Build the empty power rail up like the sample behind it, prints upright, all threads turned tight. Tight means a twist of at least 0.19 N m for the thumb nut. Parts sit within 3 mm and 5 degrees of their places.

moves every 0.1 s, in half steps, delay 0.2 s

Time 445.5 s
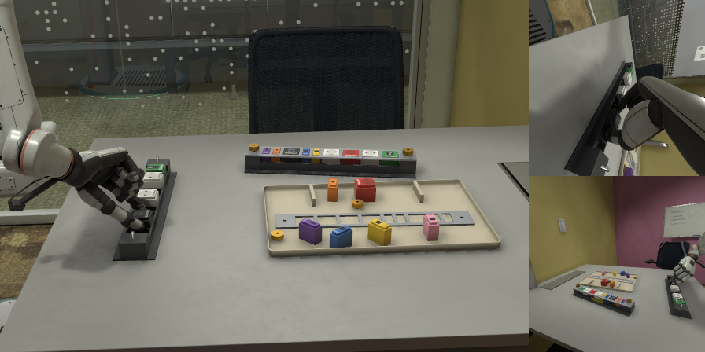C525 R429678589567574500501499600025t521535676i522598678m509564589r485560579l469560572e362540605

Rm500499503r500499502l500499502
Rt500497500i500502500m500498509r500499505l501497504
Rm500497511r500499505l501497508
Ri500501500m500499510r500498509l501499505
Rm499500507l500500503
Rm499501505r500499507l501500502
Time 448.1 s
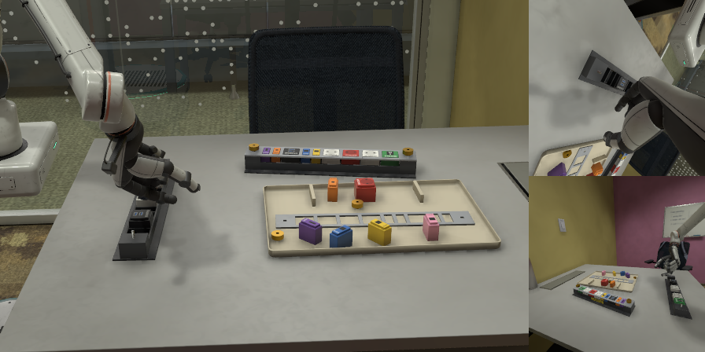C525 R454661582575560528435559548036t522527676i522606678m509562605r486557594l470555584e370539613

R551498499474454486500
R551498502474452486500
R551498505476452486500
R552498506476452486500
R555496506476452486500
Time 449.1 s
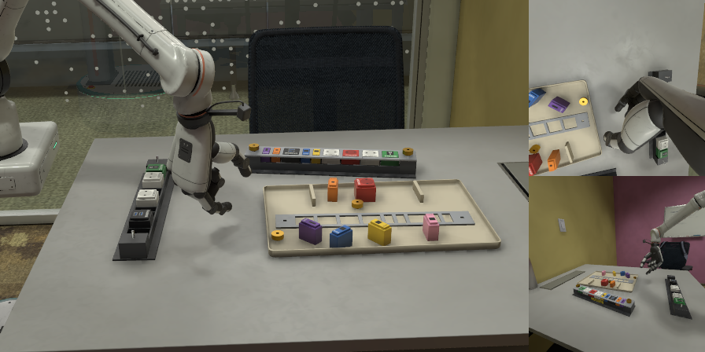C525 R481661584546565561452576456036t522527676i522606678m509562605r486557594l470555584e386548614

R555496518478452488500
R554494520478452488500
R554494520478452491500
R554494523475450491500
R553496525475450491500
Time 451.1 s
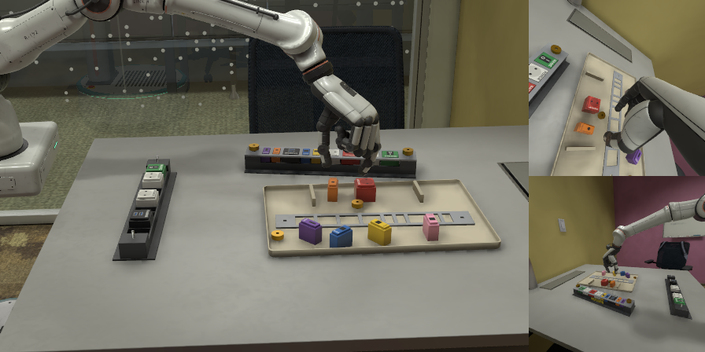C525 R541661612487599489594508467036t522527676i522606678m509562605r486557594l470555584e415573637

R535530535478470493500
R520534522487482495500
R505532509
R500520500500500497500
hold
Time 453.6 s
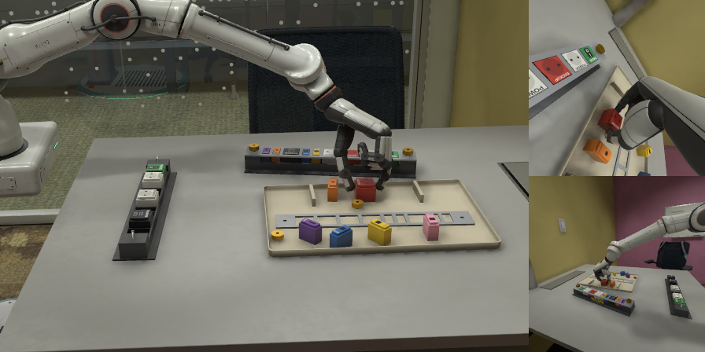C525 R552677621499594466600500498025t521535677i522600678m509561605r486557594l470555584e420583643

Rt501506498i501493498m500500499r500500499l500500499
Rt501513497i501488497m500500496r500500496l501501497
Rt502520495i502484496m500500495l501501496
Ri502484496m500500495r500500496l501501496
Ri502483496m500500495r500500496l501501496
Rm500500496r500500496
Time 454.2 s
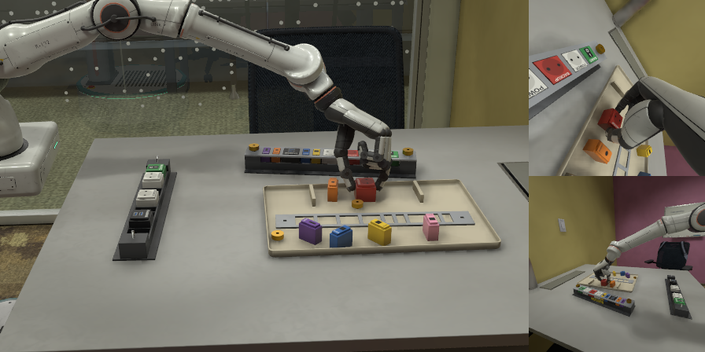C525 R552677621499594466600500498021t521537676i522597678m509562601r486557591l470556581e420583643

Rm500500496r500501496l500501497
Rm500500496r500501496l500501497
Rm500500496r500501496l500501497
Rm500500496r500501496l500501497
R497496500
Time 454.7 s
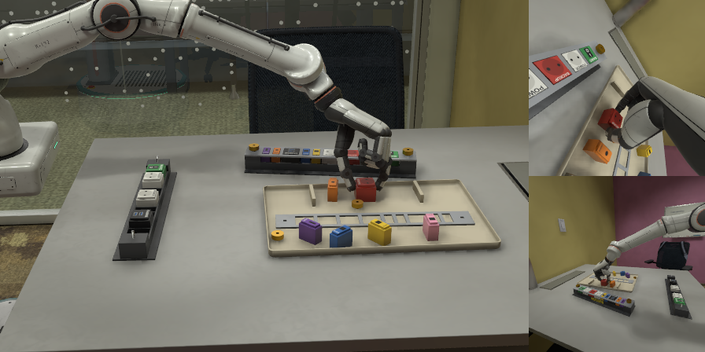C525 R552677621499594466600500498021t522537676i522597678m509562594r486558584l469558576e420583643

Rm500502498r499502498l500501498
hold
hold
R497480500t501517496m500501499r500502498
R497458500
R497436500
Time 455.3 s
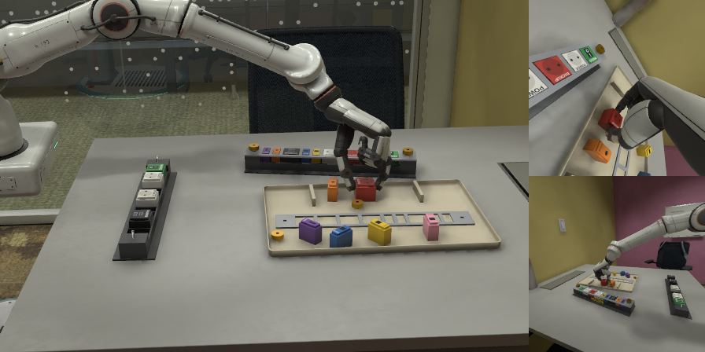C525 R552677621499594466600500498022t522537676i521597678m509564590r485560581l469559572e420583643

R492428500500502500500
R467436500500518500500
R439448502500536500500
R421468503499548501500
R414484501499554501500
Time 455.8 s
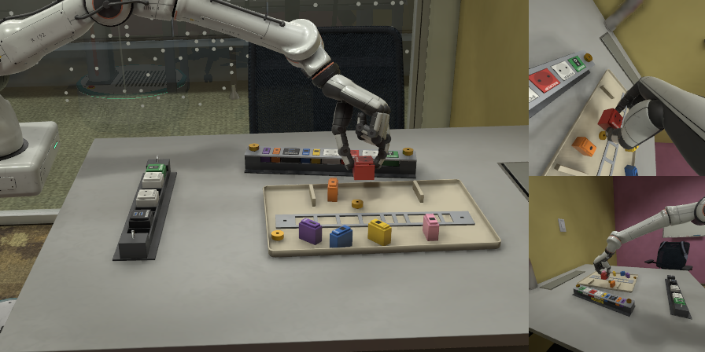C525 R549662621498594466600499493022t521537676i521597678m509564589r486561579l469559572e416574643

R416496501500556503500
R424498500498556504500
R426500500498556504500
R426500500498558504500
R428498499498558504500
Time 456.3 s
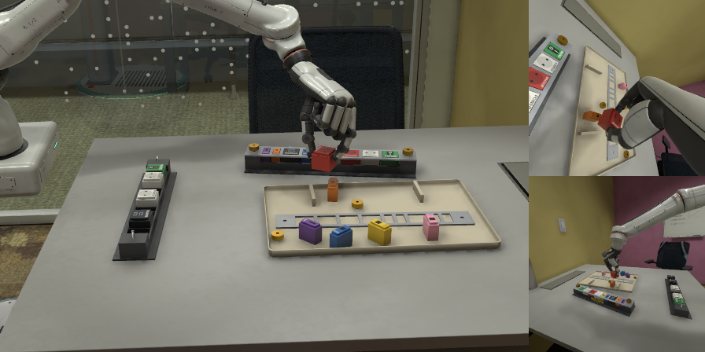C525 R527658622484595472585499447022t521537676i521597678m509564589r486561579l469559572e409562649

R431500499498556504500
R434502499498556504500
R435502498498556504500
R435502498500556506500
R434500496501556504500
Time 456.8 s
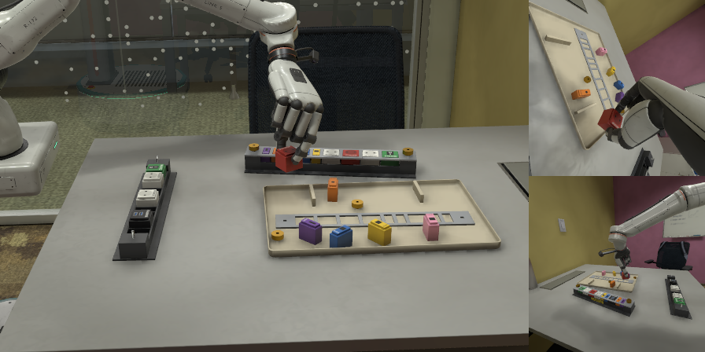C525 R508658622472595484546499411022t521537676i521597678m509564589r486561579l469559572e408562652

R435500495500556503500
R436500496498556504500
R435500498501556504500
R434500496501556504500
R431500496501556504500
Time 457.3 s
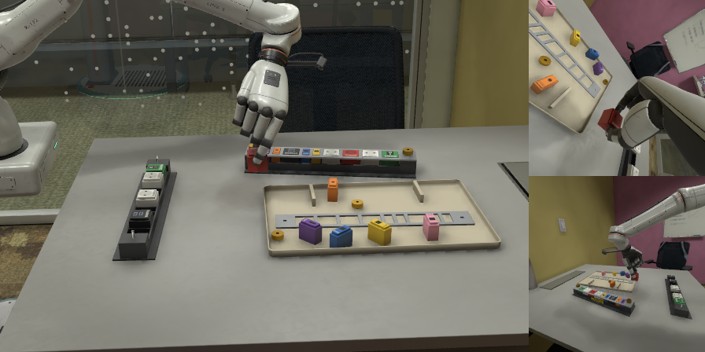C525 R491658623468595501496499400022t521537676i521597678m509564589r486561579l469559572e409563650

R432500497501556504500
R432500497500556503500
R428500496500556503500
R427500497501554504500
R425500499503554503500
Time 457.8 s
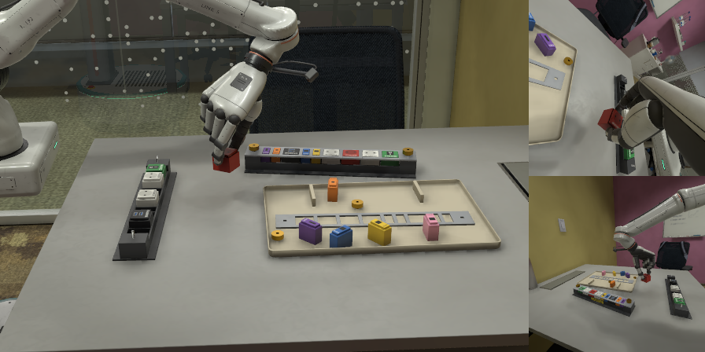C525 R473658623473595517446500416022t521537676i521597678m509564589r486561579l469559572e407560645

R422500498501556501500
R417498498500556503500
R412500500501556504500
R409504499503554503500
R405510501503554503500
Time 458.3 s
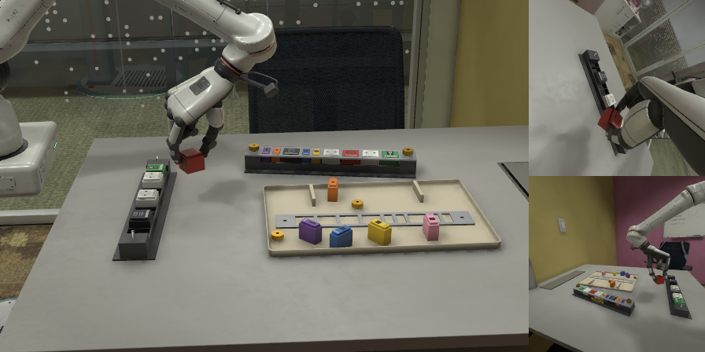C525 R454658624486595529411500454022t521537676i521597678m509564589r486561579l469559572e398550638

R409520502501548501500
R433536502500534503500
R463548499500520503500
R486544499
R494534500501502501500
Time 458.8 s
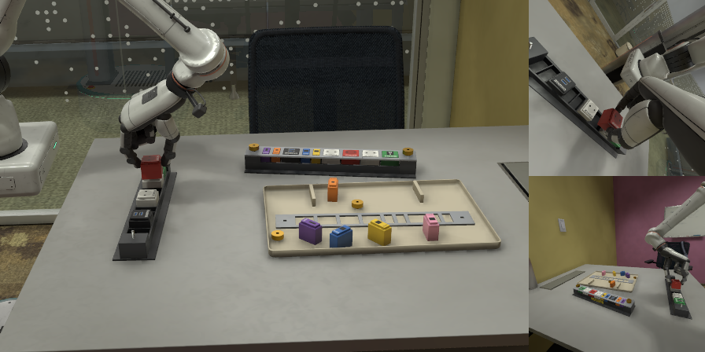C525 R432663625500594533400501497022t521537676i521597678m509564589r486561579l469559572e384541633

R497516500
hold
hold
hold
hold
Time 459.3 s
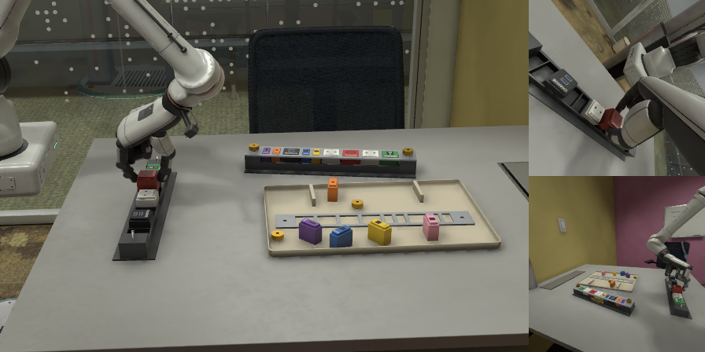C525 R431670625500594533400500501022t521537676i521597678m509564589r486561579l469559572e387543631

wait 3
R503504500500500503500
R507510502
R504514502
R499512501
hold
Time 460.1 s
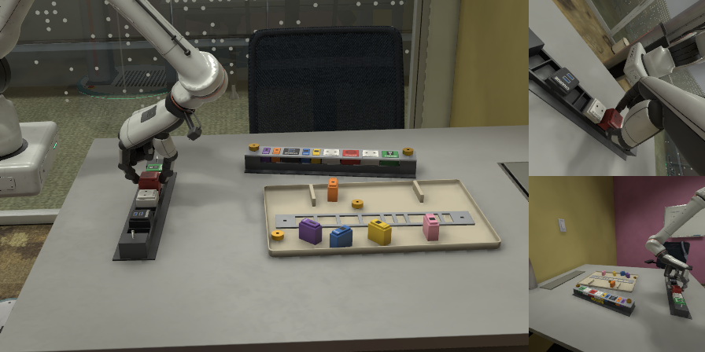C525 R432672625498594533400498501022t521537676i521597678m509564589r486561579l469559572e389544631

hold
hold
R497508500
R497516500
R500518500
R500514500t501513497i502487497
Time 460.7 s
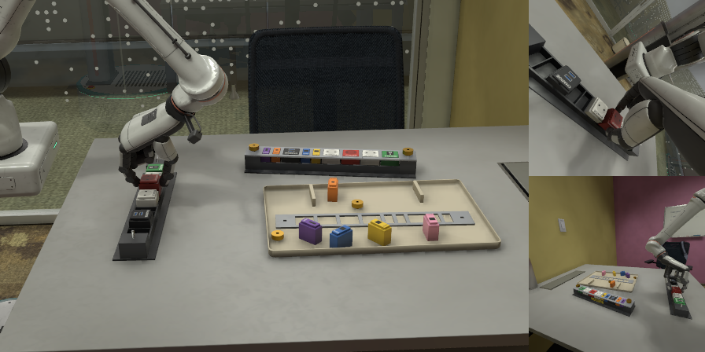C525 R432674625499594533400498500022t521537676i521597678m509564589r486561579l469559572e390545630

R497508500t500504499i500496499
Rt500499500i500501500
Rt500499500i500501500
Rt500498500i500501500
Rt500498500i500502500
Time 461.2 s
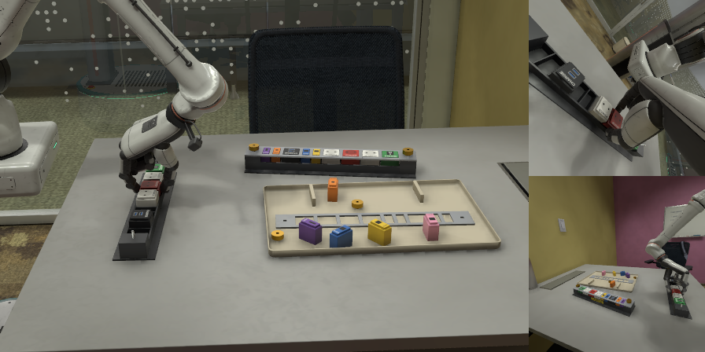C525 R431677625499594533400498501024t521536676i521598678m509564589r486561579l469559572e392547630

Rt500494500i500505500m500499503r500499502l500499502
Rm500499508
R500498500i500502500m500499508r500497508l501497507
Rm500500509r500498505l501498504
Rm500499508r500496506l501498507
Rm500500503r500497505l501499506
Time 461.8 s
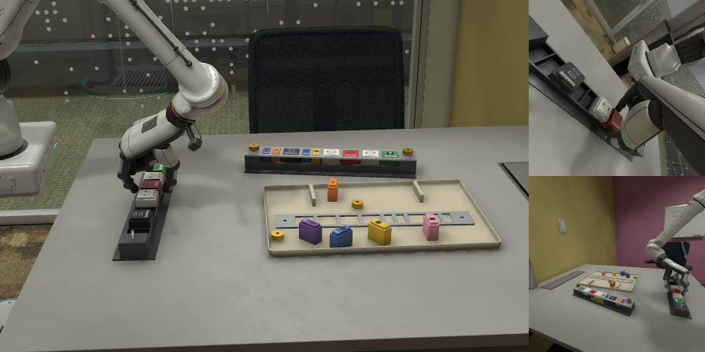C525 R432677625499594533400498501032t521530676i521604678m509563596r486559583l469558575e392547630

Rm500500503
Rm500500503r500500503
Rm500500503r500501502l500500501
R497496500m500500502
R497480500r500501502
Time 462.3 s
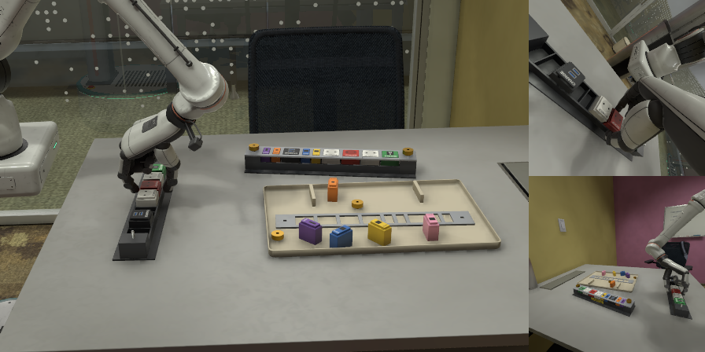C525 R432677625499594533400498501032t521529676i521604678m509562604r486555591l470555584e392547630

R500460500t501497500i500503500
R508442500497496500500r500501501
R521436502496490501500t500498500i500502500
R554444502492482500500
R586460502486472499500
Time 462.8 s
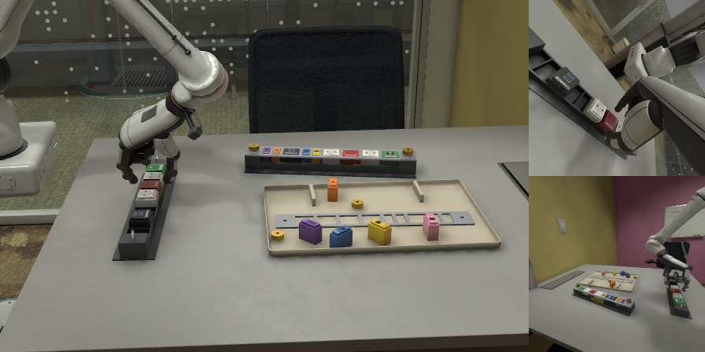C525 R432670625498595533400499499035t522527676i521606678m509562606r486557594l469555584e388544631

R605480504482464498500
R610494504479460495500
R609500503479456492500
R607500504478454488500
R606500505478452485500
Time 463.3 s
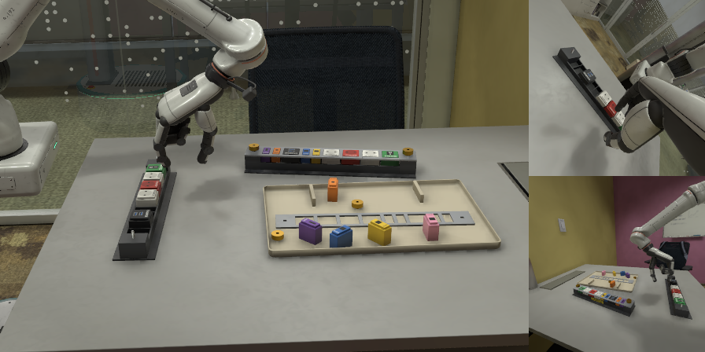C525 R455661624492598518404498473036t521527676i521606678m509562606r486557594l469555584e398551638

R607498504478448482500
R605500501479448481500
R602500501481450479500
R606500500483448475500
R606498500485450475500
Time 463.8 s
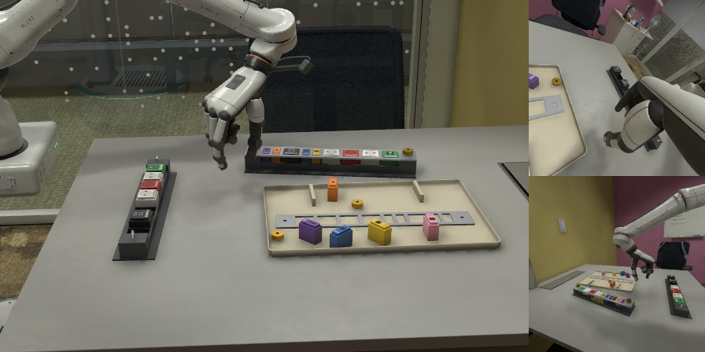C525 R484661624500600497425498433036t521527676i521606678m509562606r486557594l469555584e408561648

R603498500488452475500
R605500498490454474500
R601504497492460477500
R595508496495464480500
R579520497496470481500
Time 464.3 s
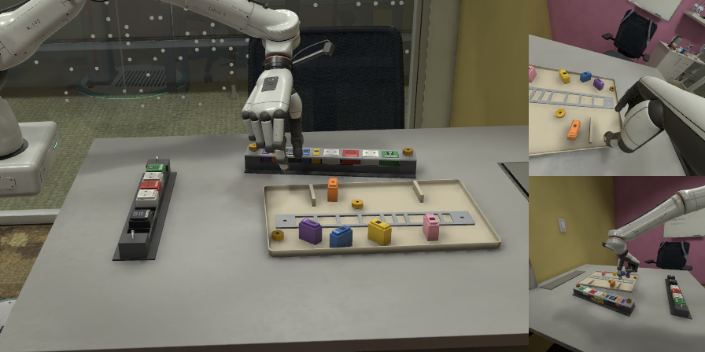C525 R514661623522597490462499408036t521527676i521606678m509562606r486557594l469555584e410565653

R561530498499478484500
R534536498499488490500
R510534499500494494500
R500520500
hold
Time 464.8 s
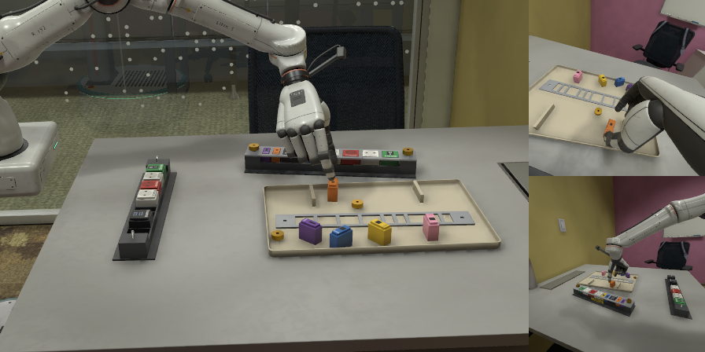C525 R533667622535593493484499401036t521527676i521606678m509562606r486557594l469555584e415572652

R499498499
hold
hold
hold
R497510500
R499522501
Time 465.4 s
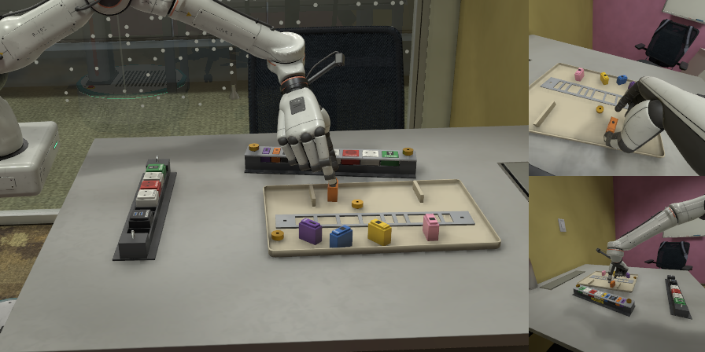C525 R533670622536593494485500401036t521527676i521606678m509562606r486557594l469555584e415572652

R499528501499500499500
R500522500
R497518500
R500512500
R497506500
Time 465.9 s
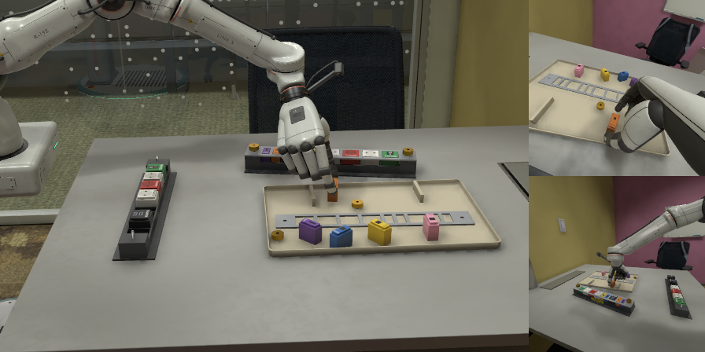C525 R533676622537593494485499401036t521527676i521606678m509562606r486557594l469555584e416574652

R497502500
hold
Rt500503500i500497500
Rt500506500i500495500
R499498499i500495500
Rt500504500i500495500
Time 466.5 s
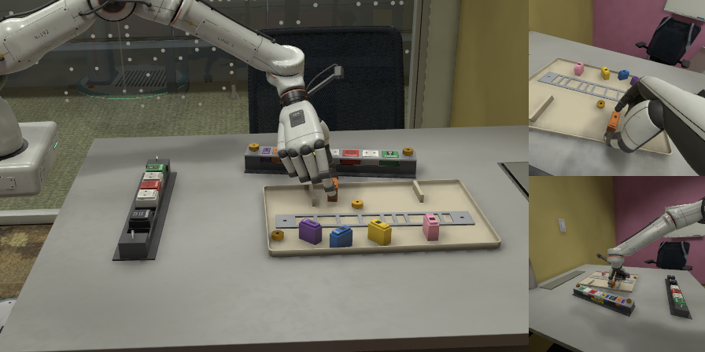C525 R533677622537593494485499401034t521528676i522605678m509562606r486557594l469555584e417575653

Rt500504500i500495500
Ri500495500
Rt500504500i499495500
Rt500499500i499499500
Rt501506499i501493498m500500498r500500499l501500499
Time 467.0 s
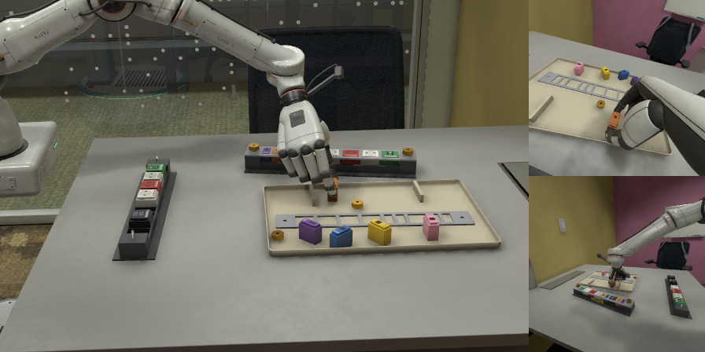C525 R533677622537593494485499401024t521535677i522598678m509562606r486557594l469555584e417575652

Rt501513497i502487496m500499495r500500496l501501496
Rt501518496i502483496
Rm500500495r500500496l501501496
Rm500500495r500500496l501501497
Rr500500496l501501497
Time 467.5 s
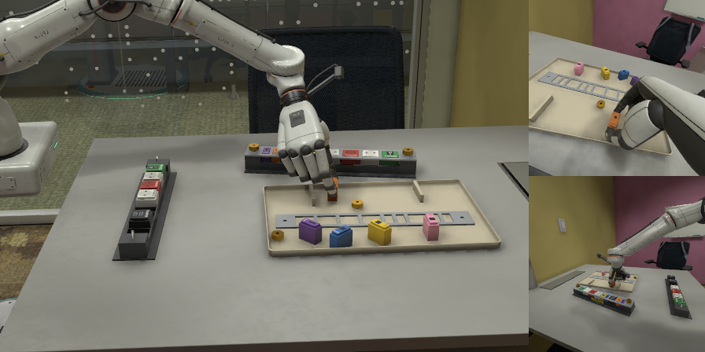C525 R533677622537593494485499401021t521536676i522596678m509561601r486557590l470556581e417575652

Rm500500496r500501496l500501497
R499494499m500500496r500501496l500501497
R499480499
R497462500m500500496r499501496l500501497
R497442500
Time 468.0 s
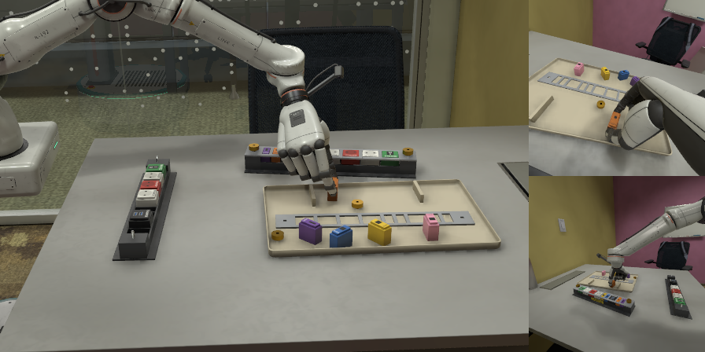C525 R533677622537593494485499401021t521536676i521596678m509562594r487558584l470558575e417575652

R493430498500502500500m500501497r499502498l500501498
R467432487500510500500
R437446476500518500500m500502499r500502499
R418466467500526500500
R405484462500534500500
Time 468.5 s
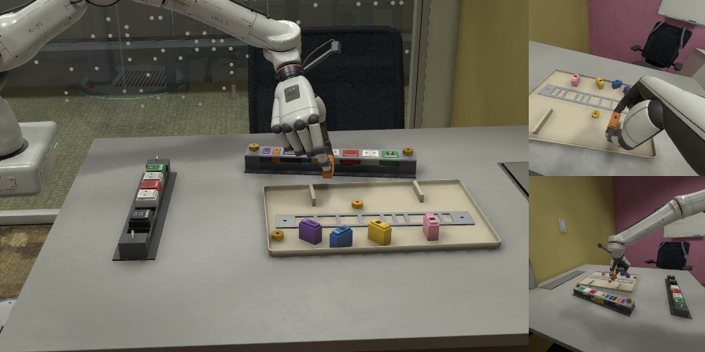C525 R529661621537593492480499402022t521536676i521596678m509563590r486559580l469559573e412567652

R401496461500538503500
R404500461500538503500
R405500462500540503500
R402500462500544503500
R401500461500546503500
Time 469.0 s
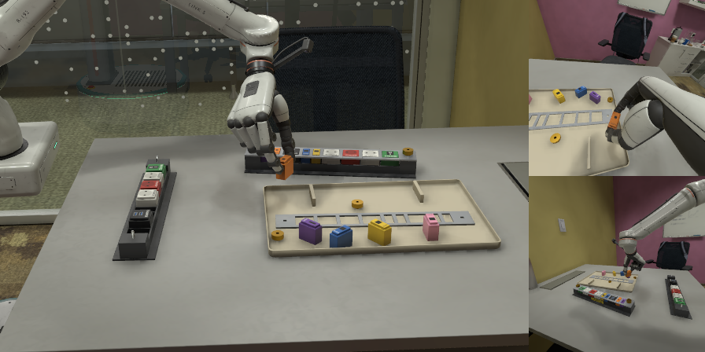C525 R503658610533592481451500413023t521536676i521596678m509564589r486560580l469559573e402555649

R404502461500548503500
R405500462499548501500
R404500461499548501500
R404500461500546503500
R402502460501546504500
